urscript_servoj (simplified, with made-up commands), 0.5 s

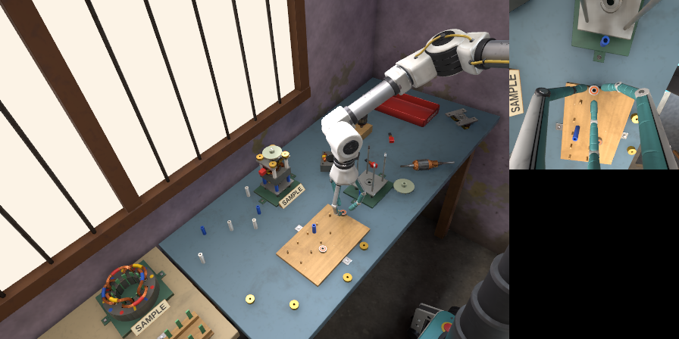R joints 75 15 -108 76 -100 66 84, 492 36 40, 0 0 -100, -95 32 0, 33, tips 0 -23 200, 20 11 200, -20 11 200. Torso joints 498. Base. Camera 5 688 1004, 61 -42 -68, -67 -73 -15
servoj([1.3177, 0.2554, -1.8849, 1.3228, -1.7377, 1.1497, 1.4714])
rq_move(206)
set_thumb([0.000, -0.023, 0.200])
set_index([0.020, 0.011, 0.200])
set_middle([-0.020, 0.011, 0.200])
set_torso([0.498])
set_base([0.000, 0.000, 0.0000])

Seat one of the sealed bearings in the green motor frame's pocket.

servoj([1.2891, 0.2417, -1.8918, 1.2865, -1.7503, 1.1279, 1.4589])
set_index([0.021, 0.011, 0.200])
